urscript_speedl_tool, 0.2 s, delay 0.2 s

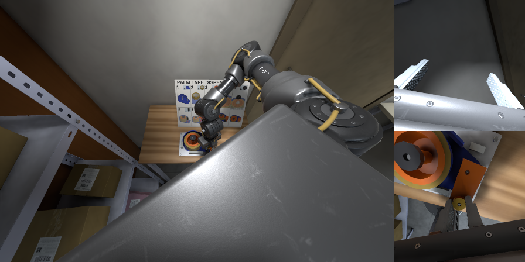R 62 669 290, 0 100 0, 85 0 52, 22. L -4 -269 394, 46 2 89, 71 60 -38, 110. Base. Head -36 60. Camera 749, 0 87 50, 100 0 0

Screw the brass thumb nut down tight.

speedl(in_tool([0.000, 0.000, 0.000, 0.01, 0.00, 2.05]), a=5) # right
rq_move(254) # right
speedl(in_tool([0.000, 0.000, 0.000, 0.00, 0.00, 0.00]), a=5) # left
rq_move(0) # left
set_base([0.000, 0.000, 0.00])
set_head([0.00, 0.00])
